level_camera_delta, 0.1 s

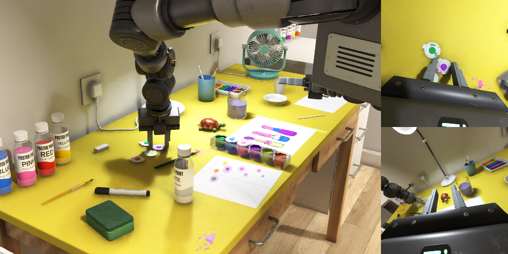R 287 423 1337, -88 7 47, 47 29 84, 33. L -85 576 1215, -4 94 34, 99 0 13, 35. Camera 591, 0 40 92, 100 -1 0

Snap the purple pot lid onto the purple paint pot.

R500500500500500500500 L500494500500500500490
